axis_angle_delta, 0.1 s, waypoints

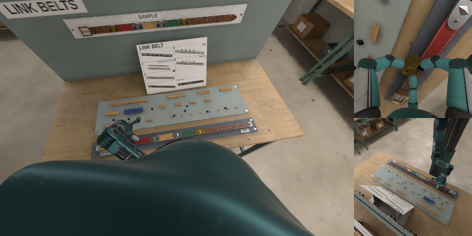R 241 344 35, 6 -1 -100, -89 -45 -5, 37, tips 0 -28 136, 23 13 135, -22 13 135. Base. Head 19 62. Camera 90 21 743, 44 15 -89, 33 -95 0

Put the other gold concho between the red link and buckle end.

position: -0.3 0.1 -0.2; rotation: 0.51 0.31 0.80 0.3; gripper: 2.2; thumb: 0.0 0.3 -0.2; index: -0.2 -0.1 -0.1; middle: 0.2 -0.1 -0.1
base: 0.0 0.0 0.0
head: -0.1 0.0
